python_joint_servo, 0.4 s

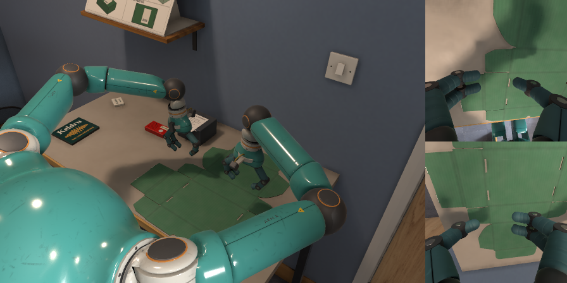R joints 100 51 -63 93 90 -91 -27, 534 -95 132, 0 9 -100, -1 100 9, 50, tips 0 -35 133, 12 32 131, -12 32 131. L joints 108 60 -86 85 -78 72 -44, 576 174 85, 0 -14 -99, 0 -99 14, 51, tips 0 36 134, 12 -32 131, -12 -32 131. Torso joints 405. Base. Camera -147 -479 871, 64 47 -61, 60 -80 2
right.servo_j([1.748, 0.893, -1.093, 1.626, 1.564, -1.596, -0.470])
right.gripper.move(0.050)
right.move_thumb(0.000, -0.035, 0.133)
right.move_index(0.012, 0.032, 0.131)
right.move_middle(-0.012, 0.032, 0.131)
left.servo_j([1.877, 1.053, -1.500, 1.481, -1.354, 1.262, -0.774])
left.gripper.move(0.051)
left.move_thumb(0.000, 0.036, 0.134)
left.move_index(0.012, -0.032, 0.131)
left.move_middle(-0.012, -0.032, 0.131)
torso.move(0.405)
base.move(0.000, 0.000, 0.000)

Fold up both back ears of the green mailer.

right.servo_j([1.675, 0.940, -1.084, 1.538, 1.546, -1.540, -0.625])
right.move_thumb(0.000, -0.035, 0.132)
right.move_index(0.012, 0.031, 0.131)
right.move_middle(-0.012, 0.031, 0.131)
left.servo_j([1.843, 1.031, -1.507, 1.456, -1.375, 1.230, -0.786])
left.gripper.move(0.045)
left.move_thumb(0.000, 0.032, 0.131)
left.move_index(0.012, -0.031, 0.130)
left.move_middle(-0.012, -0.031, 0.130)
